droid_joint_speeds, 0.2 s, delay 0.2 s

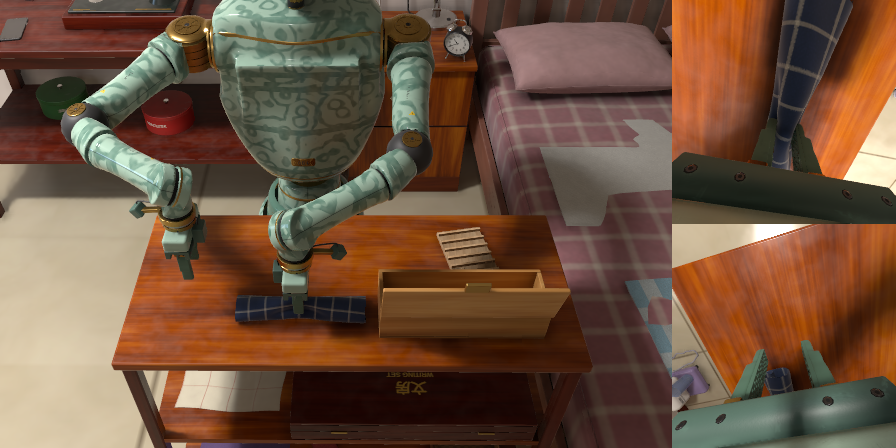R joints 90 41 -81 95 -134 112 108, 538 -208 105, -1 1 -100, -100 2 1, 44. L joints 87 4 -88 60 -134 101 115, 578 11 33, 0 0 -100, 100 -1 0, 20. Torso joints 253. Base. Camera 1443 115 1090, -72 -2 -69, -2 100 -1

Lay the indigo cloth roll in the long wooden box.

[0.00, 0.00, 0.00, 0.01, 0.00, 0.00, 0.01, 0.60, 0.19, 0.08, 0.01, 0.20, 0.06, 0.19, 0.01, 0.88, 0.000, 0.000, 0.000, 0.00]
